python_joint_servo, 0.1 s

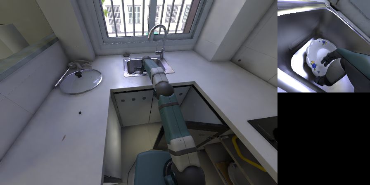R joints -16 60 38 57 9, 763 228 701, -22 3 -97, 96 16 -22, 46, tips 15 16 125, 24 77 125, 7 77 125. Torso joints 319. Base. Head 6 46. Camera 20 181 1272, 69 7 -72, 10 -100 0
arm.servo_j([-0.286, 1.047, 0.664, 0.998, 0.155])
arm.gripper.move(0.046)
arm.move_thumb(0.015, 0.016, 0.125)
arm.move_index(0.024, 0.077, 0.125)
arm.move_middle(0.007, 0.077, 0.125)
torso.move(0.319)
base.move(0.000, 0.000, 0.000)
head.move(0.099, 0.800)

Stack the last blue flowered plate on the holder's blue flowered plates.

arm.servo_j([-0.286, 1.060, 0.677, 0.979, 0.155])
head.move(0.097, 0.800)
